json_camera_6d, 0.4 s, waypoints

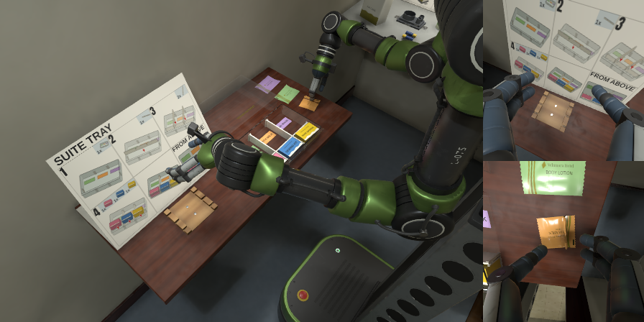R 268 -251 1273, -3 63 78, 47 -68 57, 46, tips 0 -32 145, 12 31 147, -12 31 147. L -141 -6 857, -72 16 67, 37 -73 58, 82, tips 0 50 145, 12 -49 146, -12 -49 147. Base. Camera 895, 2 -62 -79
{"right": {"position": [0.268, -0.251, 1.273], "rotation": [-0.884, -0.380, 0.272, 0.466, -0.678, 0.568], "gripper": 0.046, "thumb": [0.000, -0.032, 0.145], "index": [0.012, 0.031, 0.147], "middle": [-0.012, 0.031, 0.147]}, "left": {"position": [-0.141, -0.006, 0.857], "rotation": [-0.581, -0.667, -0.465, 0.374, -0.727, 0.576], "gripper": 0.082, "thumb": [0.000, 0.050, 0.145], "index": [0.012, -0.049, 0.146], "middle": [-0.012, -0.049, 0.147]}, "base": [0.000, 0.000, 0.000]}

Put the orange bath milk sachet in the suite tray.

{"right": {"position": [0.260, -0.238, 1.295], "rotation": [-0.876, -0.385, 0.292, 0.483, -0.674, 0.559], "gripper": 0.046, "thumb": [0.000, -0.032, 0.146], "index": [0.012, 0.031, 0.147], "middle": [-0.012, 0.032, 0.147]}, "left": {"position": [-0.141, -0.006, 0.857], "rotation": [-0.582, -0.667, -0.465, 0.374, -0.727, 0.575], "gripper": 0.081, "thumb": [0.000, 0.050, 0.145], "index": [0.012, -0.049, 0.146], "middle": [-0.012, -0.049, 0.147]}, "base": [0.000, 0.000, 0.000]}
